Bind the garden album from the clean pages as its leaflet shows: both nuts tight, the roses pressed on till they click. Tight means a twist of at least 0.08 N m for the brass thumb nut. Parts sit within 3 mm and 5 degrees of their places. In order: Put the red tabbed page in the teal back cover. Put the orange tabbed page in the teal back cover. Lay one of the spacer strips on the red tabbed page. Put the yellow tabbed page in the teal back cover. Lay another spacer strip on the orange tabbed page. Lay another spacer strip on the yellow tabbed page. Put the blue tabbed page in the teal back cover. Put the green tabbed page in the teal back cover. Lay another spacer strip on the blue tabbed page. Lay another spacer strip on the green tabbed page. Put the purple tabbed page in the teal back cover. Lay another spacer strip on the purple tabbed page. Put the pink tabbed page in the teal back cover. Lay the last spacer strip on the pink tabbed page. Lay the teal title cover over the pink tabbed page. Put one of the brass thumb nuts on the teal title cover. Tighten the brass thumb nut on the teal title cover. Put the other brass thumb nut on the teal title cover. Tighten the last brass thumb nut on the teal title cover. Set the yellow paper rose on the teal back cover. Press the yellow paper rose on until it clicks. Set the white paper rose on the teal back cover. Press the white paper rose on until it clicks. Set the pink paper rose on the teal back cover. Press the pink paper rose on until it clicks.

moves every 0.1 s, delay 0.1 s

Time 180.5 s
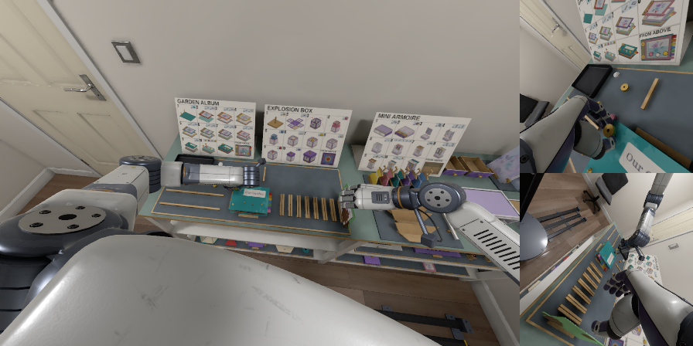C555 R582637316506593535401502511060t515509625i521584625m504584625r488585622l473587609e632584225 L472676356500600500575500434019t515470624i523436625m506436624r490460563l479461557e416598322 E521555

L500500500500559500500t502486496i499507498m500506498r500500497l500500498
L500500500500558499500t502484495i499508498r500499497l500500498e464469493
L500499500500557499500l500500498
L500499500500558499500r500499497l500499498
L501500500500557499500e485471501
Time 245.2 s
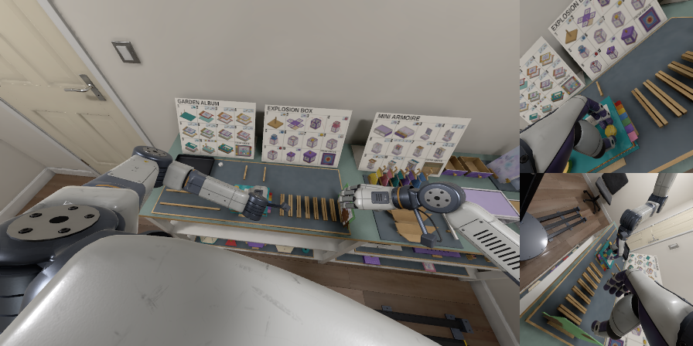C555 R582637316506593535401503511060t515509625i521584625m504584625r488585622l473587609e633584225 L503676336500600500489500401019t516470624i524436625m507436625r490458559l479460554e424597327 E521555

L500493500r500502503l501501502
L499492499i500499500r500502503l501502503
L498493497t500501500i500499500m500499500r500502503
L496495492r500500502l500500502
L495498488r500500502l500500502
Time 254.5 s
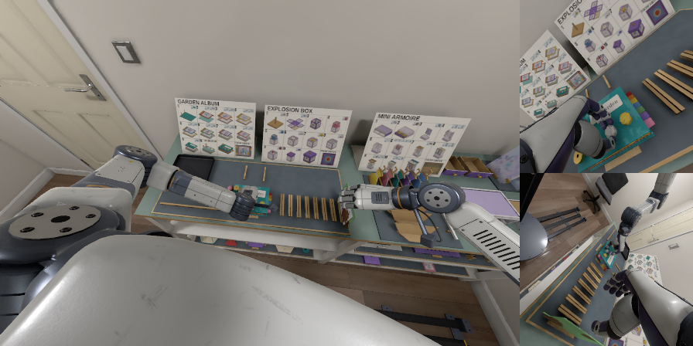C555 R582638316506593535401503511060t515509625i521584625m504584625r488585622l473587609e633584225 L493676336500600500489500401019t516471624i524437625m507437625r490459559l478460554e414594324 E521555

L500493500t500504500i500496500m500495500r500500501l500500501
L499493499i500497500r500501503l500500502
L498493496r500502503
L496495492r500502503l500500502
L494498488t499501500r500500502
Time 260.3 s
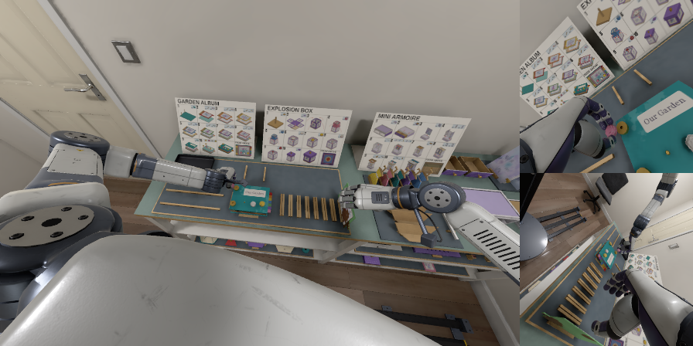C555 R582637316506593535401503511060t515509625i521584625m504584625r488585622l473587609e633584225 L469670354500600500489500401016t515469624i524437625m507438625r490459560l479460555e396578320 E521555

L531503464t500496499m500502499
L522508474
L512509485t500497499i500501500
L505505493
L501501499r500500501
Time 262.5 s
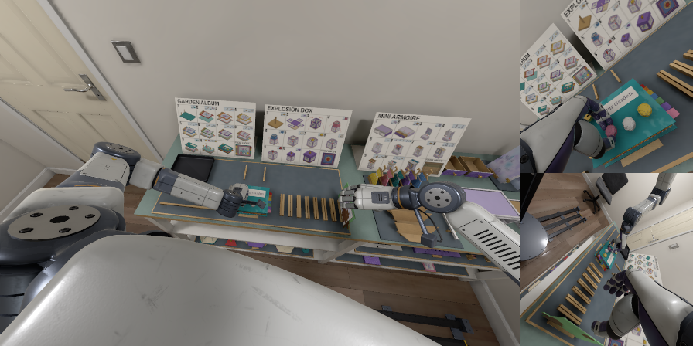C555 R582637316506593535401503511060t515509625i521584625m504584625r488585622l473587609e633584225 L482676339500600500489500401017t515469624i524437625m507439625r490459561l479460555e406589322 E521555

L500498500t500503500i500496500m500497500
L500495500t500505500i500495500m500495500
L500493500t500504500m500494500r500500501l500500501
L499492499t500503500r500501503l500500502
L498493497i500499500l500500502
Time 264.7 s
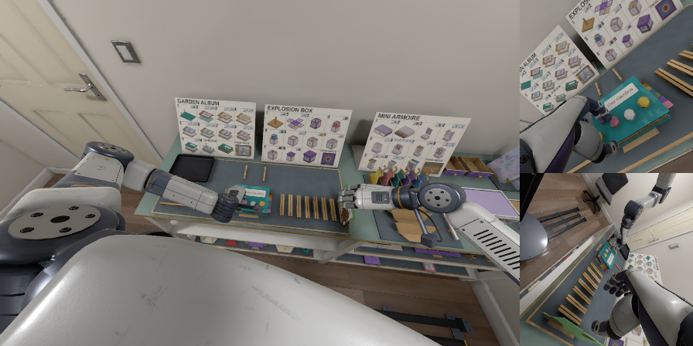C555 R582637316506593535401503511060t515509625i521584625m504584625r488585622l473587609e633584225 L479671334500600500490500400045t515482624i524421626m507423625r490460566l479461559e402587321 E521555

L460460513500489500500i499499500
L459466513500490500500
L467476511500493500500
L482488507i500501500
L494496502
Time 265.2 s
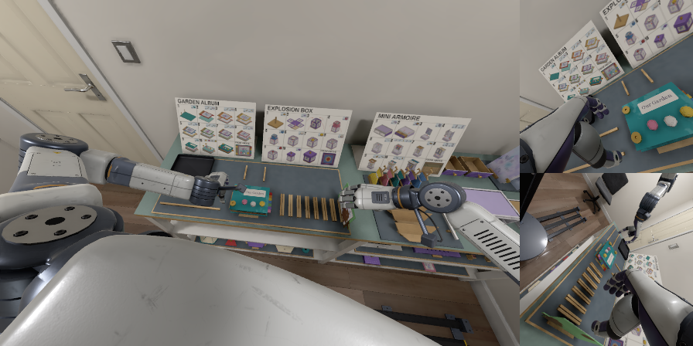C555 R582637316506593535401503511060t515509625i521584625m504584625r488585622l473587609e633584225 L463653339500600500506500400070t515496624i523410625m507411625r490460566l479461559e387572314 E521555

L500500500e501497502
hold
hold
hold
hold
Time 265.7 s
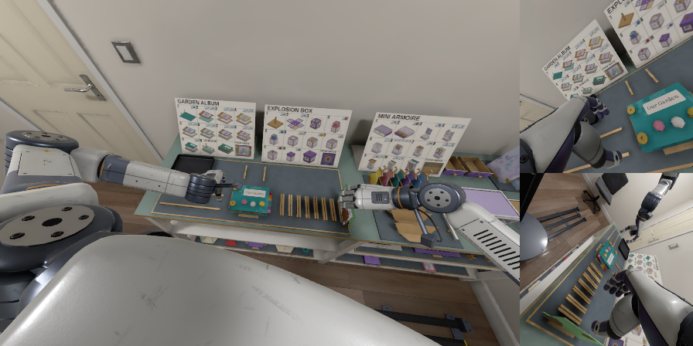C555 R582637316506593535401503511060t515509625i521584625m504584625r488585622l473587609e633584225 L461652340500600500506500400070t515496624i523411625m507411625r490460566l479461559e386571313 E521555

hold
hold
hold
hold
hold
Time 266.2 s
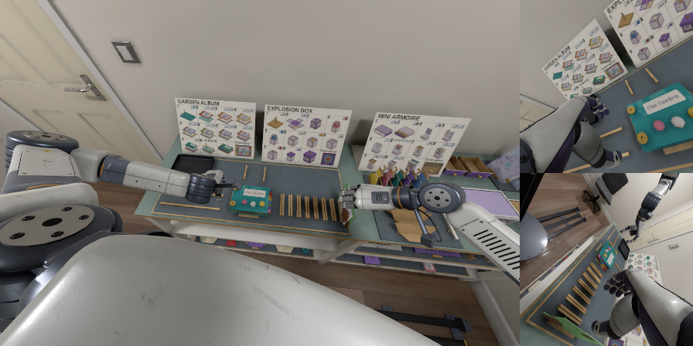C555 R582637316506593535401503511060t515509625i521584625m504584625r488585622l473587609e633584225 L461652340500600500506500400070t515496624i523411625m507411625r490460566l479461559e386571313 E521555

hold
hold
hold
hold
hold
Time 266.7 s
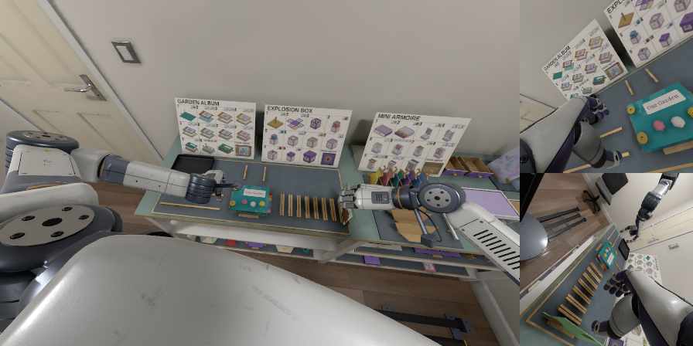C555 R582637316506593535401503511060t515509625i521584625m504584625r488585622l473587609e633584225 L461652340500600500506500400070t515496624i523411625m507411625r490460566l479461559e386571313 E521555

done
